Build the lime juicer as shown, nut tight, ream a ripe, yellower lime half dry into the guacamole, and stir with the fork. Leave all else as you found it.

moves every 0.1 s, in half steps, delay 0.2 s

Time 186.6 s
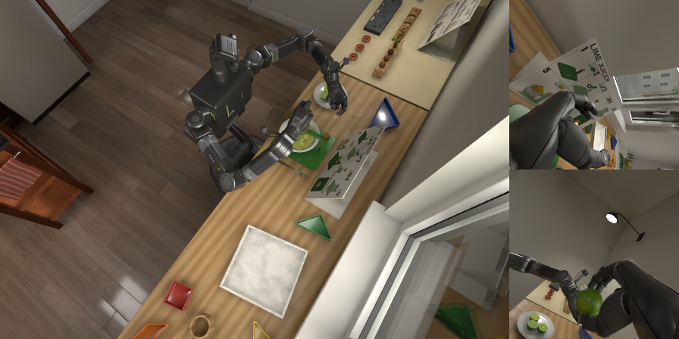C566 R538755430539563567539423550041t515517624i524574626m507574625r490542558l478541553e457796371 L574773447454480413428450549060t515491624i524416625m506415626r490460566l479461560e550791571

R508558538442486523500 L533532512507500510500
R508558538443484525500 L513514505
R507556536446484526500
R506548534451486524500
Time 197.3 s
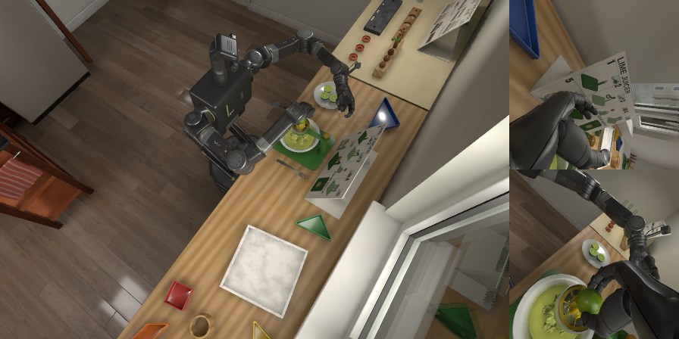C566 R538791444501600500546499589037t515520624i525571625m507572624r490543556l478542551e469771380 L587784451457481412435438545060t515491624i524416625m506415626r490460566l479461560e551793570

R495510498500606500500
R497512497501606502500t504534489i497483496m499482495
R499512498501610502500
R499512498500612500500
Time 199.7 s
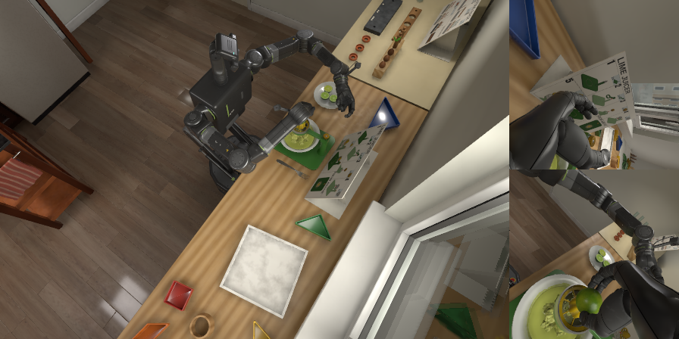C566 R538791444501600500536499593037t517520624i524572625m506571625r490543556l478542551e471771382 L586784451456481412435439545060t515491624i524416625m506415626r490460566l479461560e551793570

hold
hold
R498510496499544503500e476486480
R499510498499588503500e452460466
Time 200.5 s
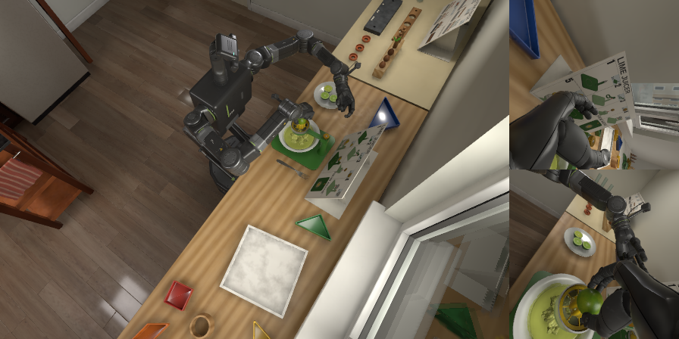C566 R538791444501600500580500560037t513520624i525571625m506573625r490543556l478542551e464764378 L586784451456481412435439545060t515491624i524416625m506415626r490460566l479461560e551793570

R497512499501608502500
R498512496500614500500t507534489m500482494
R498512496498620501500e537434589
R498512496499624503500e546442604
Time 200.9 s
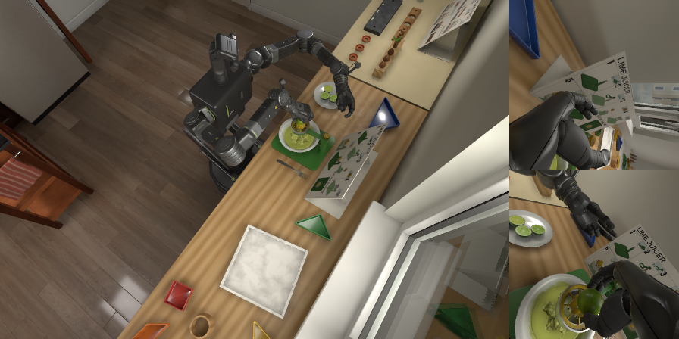C566 R538791445500600501600500491036t511520624i525571625m506573625r490543556l478542551e462748383 L586784451456481412435439545060t515491624i524416625m506415626r490460566l479461560e551793570

R497510497498590501500
R497512497498502501500
R497512497499424503500t508535489i497483495
R496512495501386502500e464556409
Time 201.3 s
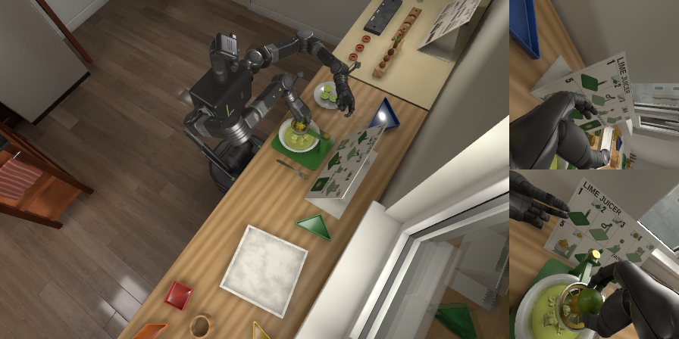C566 R538791445501600500572499430036t512520624i525571625m507572625r490543556l478542551e468737400 L587784451456481412435439545060t515491624i524416625m506415626r490460566l479461560e551793570

R497512497500380500500e467568414
R497512499500384500500e478576429
R498512501498390501500t502535488m499485495e490576448
R498510501498392501500e505584463
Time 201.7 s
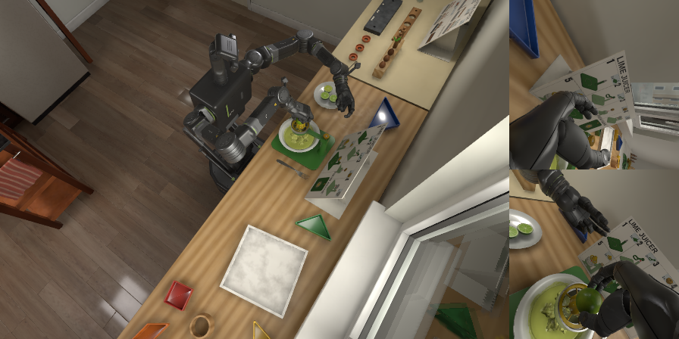C566 R538791444501600500600499497037t518519624i524571625m507571625r490543556l478542551e462745385 L586784450456481412435439545060t515491624i524416625m506415626r490460566l479461560e551793570

R497510499500394500500e531610482
R497510497501388502500e555628506
R497512497501386502500t500535489e564604531
R497512499500442500500e532550519
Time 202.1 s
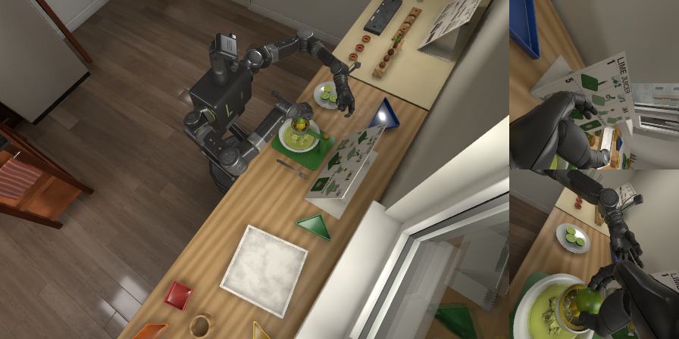C566 R538791444501600500576500565036t518520624i524571625m506571625r490543556l478542551e463762378 L586784451457481412435439545060t515491624i524416625m506415626r490460566l479461560e551793570

R499510498500530500500e489498490
R497510497498592501500e465466474
R495512498501610502500e465452480
R497512497503612501500e480440500
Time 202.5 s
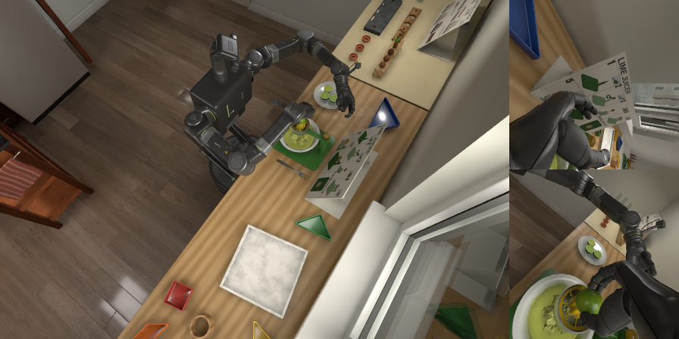C566 R538791444501600500564500577037t516520624i524571625m506571625r490543556l478542551e469773380 L587784451456481412435438545060t515491624i524416625m506415626r490460566l479461560e551794570

R499512498500612500500
R499512498498612501500
R497512499498616501500e523424558
R497512499501620502500e534426577
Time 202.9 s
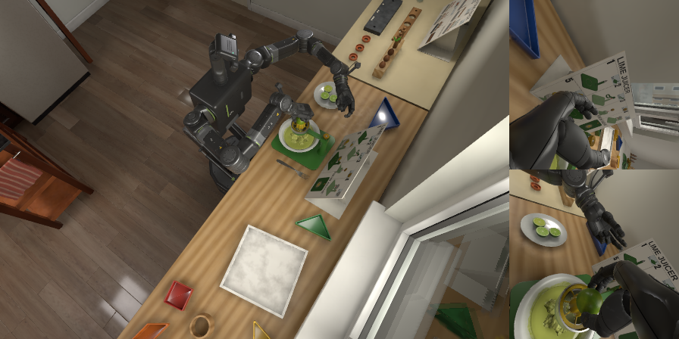C566 R538791444501600500599499512037t515520624i524571625m507572625r490543556l478542551e464761379 L586784451456481412435439545060t515491624i524416625m506415626r490460566l479461560e551793570

R498510496501622502500e545440592
R498510496498596501500e536458578
R498512496498512501500e503484516
R497512497498430501500
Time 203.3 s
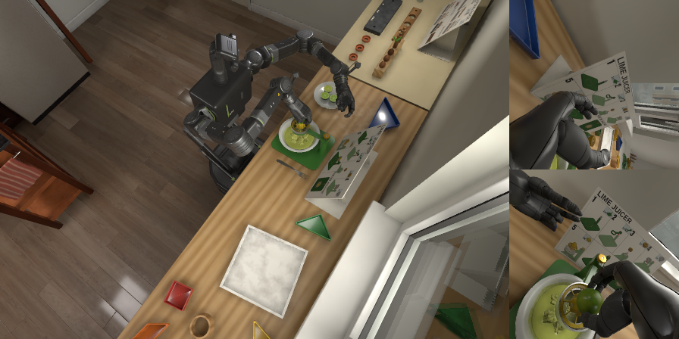C566 R538791444501600501577500437037t514520624i524571625m507572625r490543556l478542551e470747393 L586784451456481412435439545060t515491624i524416625m506415626r490460566l479461560e551794570

R496512495499388503500
R494512496498380501500
R497512497500382500500
R497512499500386500500e484574453
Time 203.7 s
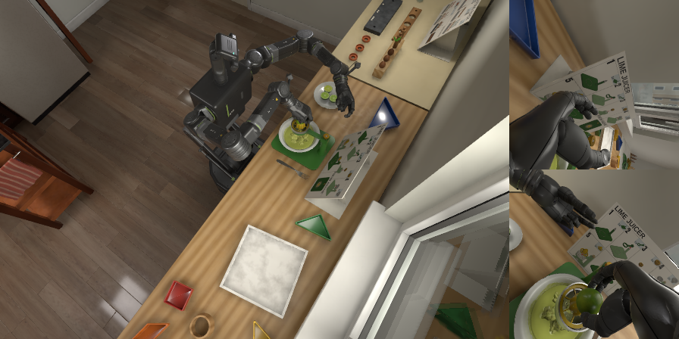C566 R538791444500600500597500475037t515520624i524571625m506572625r490543556l478542551e467748388 L586784450456481412435439545060t515491624i524416625m506415626r490460566l479461560e551793570

R498512501501388502500e497574469
R497510499500388500500e520578491
R499510498500386500500e540588511
R498510496500388500500e553574531
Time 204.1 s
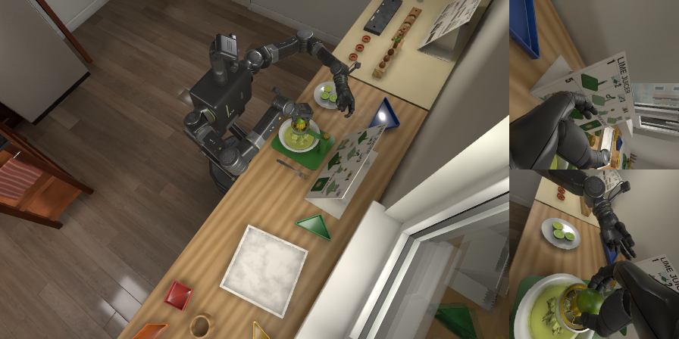C566 R538791444500600500586500550037t515520624i524571625m506572625r490543556l478542551e463762378 L586784451456481412435439545060t515491624i524416625m506415626r490460566l479461560e551793570

R499512498501448502500e528536518
R497512499501532502500e486492489
R497510497498592501500e461466471
R495512498500608500500e465452480
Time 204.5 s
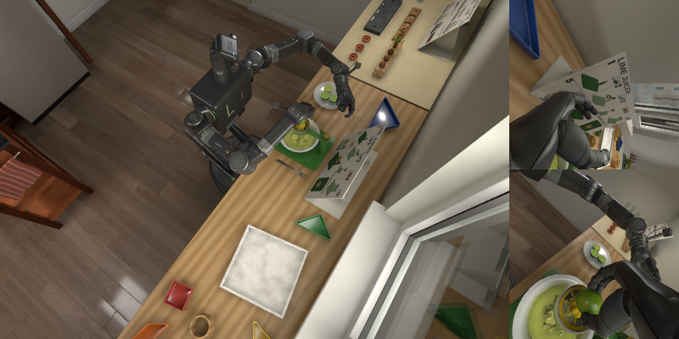C566 R538791444500600500551500586037t515519624i524571625m507572625r490543556l478542551e471774381 L587784451457481412435438545060t515491624i524416625m506415626r490460566l479461560e551793570

R497512497500610500500
R497512499501612502500
R497512499501614502500
R497512499500616500500e524424559
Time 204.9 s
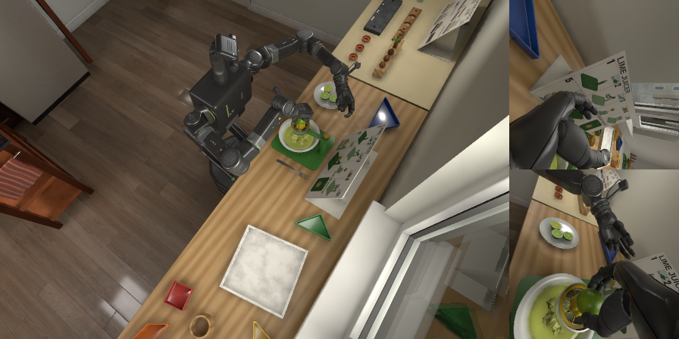C566 R538791444501600500595499531037t514520624i524571625m507572625r490543556l478542551e464764378 L586784451456481412435439545060t515491624i524416625m506415626r490460566l479461560e551794570

R499512498498620501500e535424579
R499510498498622501500e545438594
R498510496499596503500e543468577
R497510497498514501500t505535489e509500511
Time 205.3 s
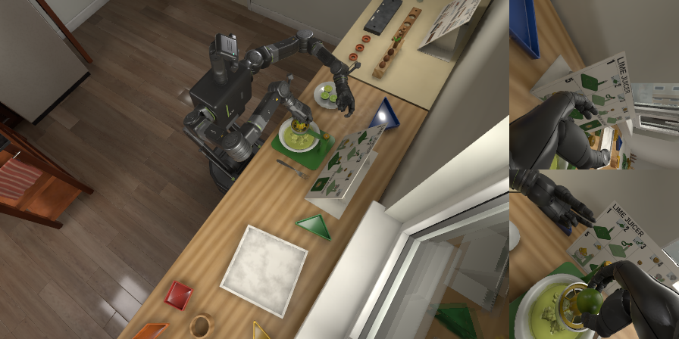C566 R538791444501600501588500453037t514520624i524571625m507572625r490543556l478542551e468749388 L586784451456481412435439545060t515491624i524416625m506415626r490460566l479461560e551793570

R497512497499432503500e475526448
R496512495501386502500e460556415
R496512495500378500500e466578419
R497512499500382500500
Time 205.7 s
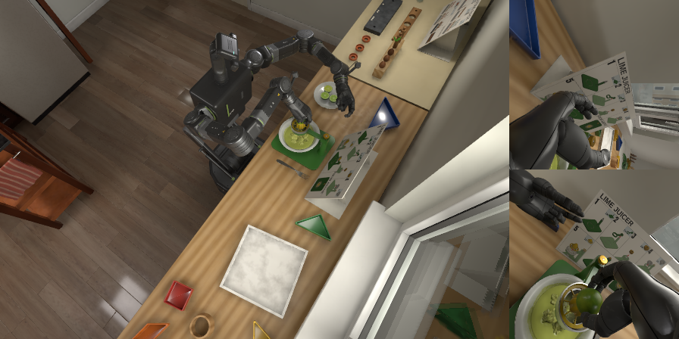C566 R538791444500600500590500456037t516519624i524571625m506572625r490543556l478542551e470747392 L586784451456481412435439545060t515491624i524416625m506415626r490460566l479461560e551793570

R498512501498386501500
R498512501500388500500
R497510499500390500500
R497510497500388500500
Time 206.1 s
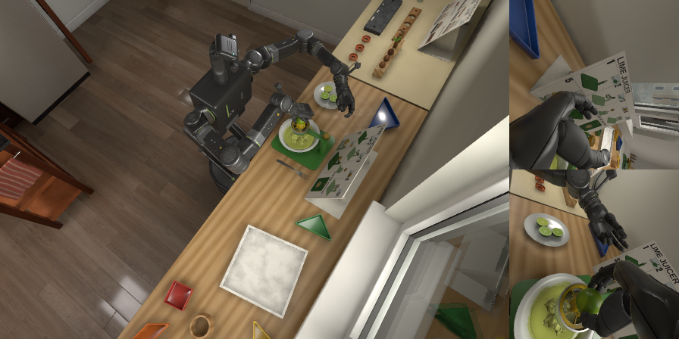C566 R538791444500600500594500534037t516519624i524571625m506571625r490543556l478542551e464761379 L586784451456481412435439545060t515491624i524416625m506415626r490460566l479461560e551793570

R498510496500386500500
R499510498501444502500
R499512498501532502500e484490488
R497512497500592500500e456458469
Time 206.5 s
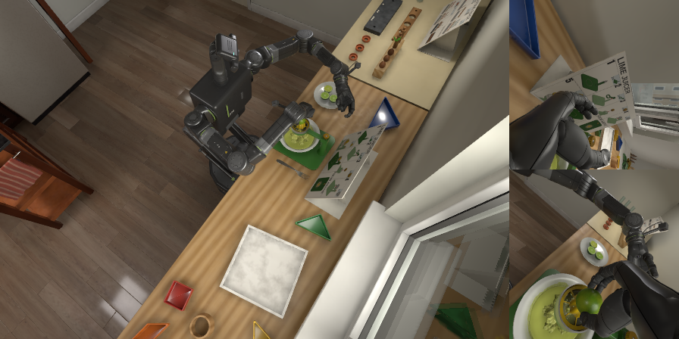C566 R538791444501600500547499588037t517519624i524571625m506571625r490543556l478542551e469773380 L586784451457481412435439545060t515491624i524416625m506415626r490460566l479461560e551793570

R495510498500610500500e461442480
R495512498501612502500e481438502
R497512499501612502500
R497512499500612500500
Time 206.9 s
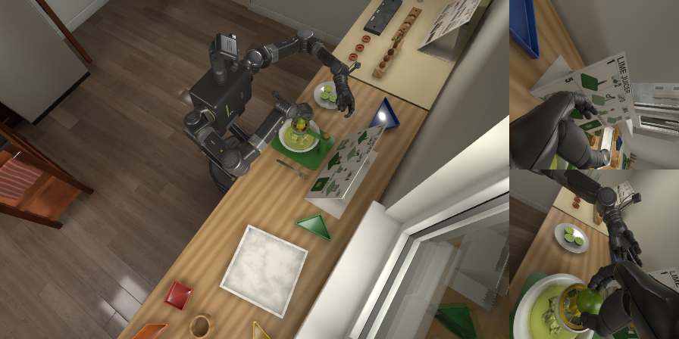C566 R538791444501600500588499548037t516519624i524571625m506571625r490543556l478542551e465766378 L586784451456481412435439545060t515491624i524416625m506415626r490460566l479461560e551793570

R497510499498616501500e523420562
R499512498499620503500e536424582
R499510498498622501500e545440594
R498510496498596501500t502535489e543470577
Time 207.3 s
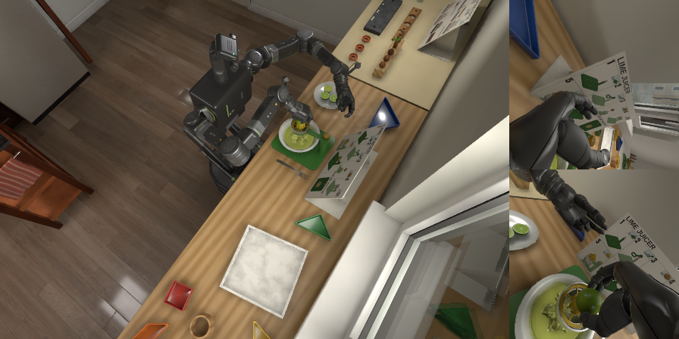C566 R538791444501600501596500473037t516519624i524571625m507571625r490543556l478542551e466752384 L586784451456481412435439545060t515491624i524416625m506415626r490460566l479461560e551793570

R497510497498512501500e507498512
R497512497499432503500e473528444
R496512495501388502500e460552415
R496512495500380500500e465568419
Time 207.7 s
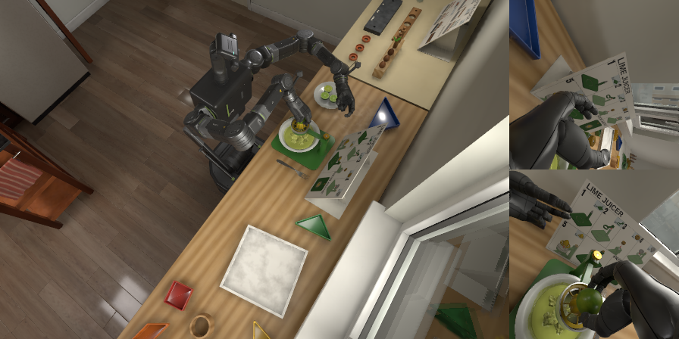C566 R538791445501600500575500434037t515519624i524571625m506571625r490543556l478542551e471744396 L587784451456481412435439545060t515491624i524416625m506415626r490460566l479461560e551793570

R497512497500382500500e473576433
R497512499498386501500e485576452
R498510501500388500500e501572471
R497510499500390500500
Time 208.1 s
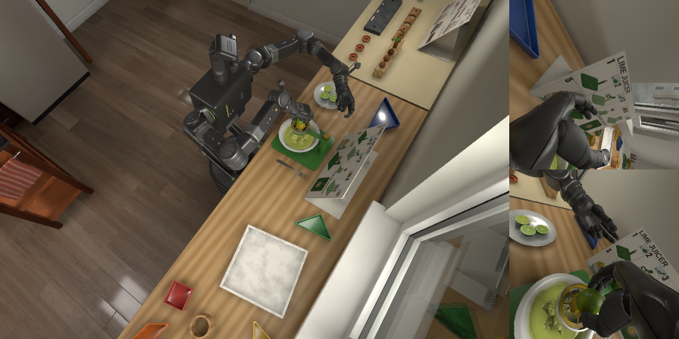C566 R538791444500600500599499515037t515519624i524571625m506571625r490543556l478542551e464755381 L586784451456481412435439545060t515491624i524416625m506415626r490460566l479461560e551794570

R498512496500388500500
R498512496500386500500
R497510499501414502500
R497510499501456502500
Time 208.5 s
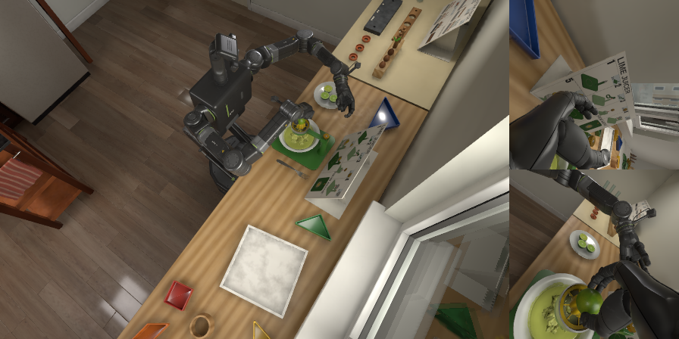C566 R538791444501600500561500579037t516519624i524571625m506571625r490543556l478542551e466768378 L586784451457481412435439545060t515491624i524416625m506415626r490460566l479461560e551793570

R497510499
R497510499500498500500
hold
hold
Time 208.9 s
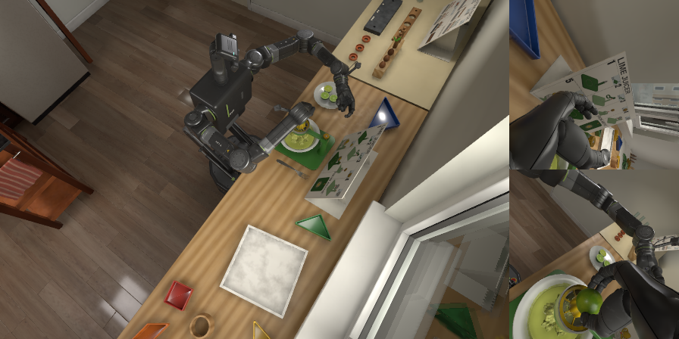C566 R538791444501600500536499593037t515519624i524571625m506571625r490543556l478542551e471772382 L587784451456481412435439545060t515491624i524416625m506415626r490460566l479461560e551793570

hold
hold
hold
R497510497498544501500
